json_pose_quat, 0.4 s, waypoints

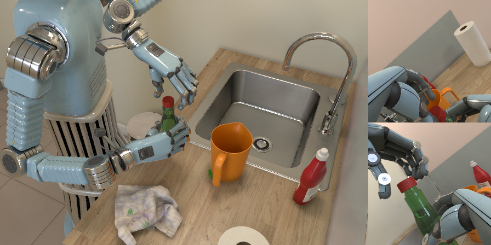R 347 -150 1066, -10 96 -25, 97 15 17, 39, tips 15 64 128, 25 118 128, 6 120 127, -11 121 122, -28 118 106. L 360 -161 1173, 0 0 -100, -91 41 0, 64, tips 16 -49 128, 25 -129 128, 6 -130 127, -12 -129 123, -27 -130 106. Camera 489 -832 1730, -9 72 -69, 99 14 1
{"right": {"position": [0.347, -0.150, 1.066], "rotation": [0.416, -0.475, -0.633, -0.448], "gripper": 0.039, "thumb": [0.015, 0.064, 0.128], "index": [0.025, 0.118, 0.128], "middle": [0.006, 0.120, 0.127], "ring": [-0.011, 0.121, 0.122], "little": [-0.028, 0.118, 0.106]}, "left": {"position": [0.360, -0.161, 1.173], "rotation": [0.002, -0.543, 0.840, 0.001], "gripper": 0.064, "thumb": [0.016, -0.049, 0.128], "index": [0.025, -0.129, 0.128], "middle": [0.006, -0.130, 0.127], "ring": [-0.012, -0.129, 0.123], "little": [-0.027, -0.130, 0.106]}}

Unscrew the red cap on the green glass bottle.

{"right": {"position": [0.348, -0.148, 1.066], "gripper": 0.024, "thumb": [0.016, 0.073, 0.126], "index": [0.024, 0.110, 0.127], "middle": [0.006, 0.114, 0.126], "ring": [-0.011, 0.117, 0.122], "little": [-0.028, 0.119, 0.106]}, "left": {"position": [0.360, -0.158, 1.172], "rotation": [0.000, -0.194, 0.981, 0.003], "gripper": 0.061, "thumb": [0.016, -0.051, 0.128], "index": [0.025, -0.127, 0.128], "middle": [0.006, -0.128, 0.127], "ring": [-0.011, -0.128, 0.123]}}
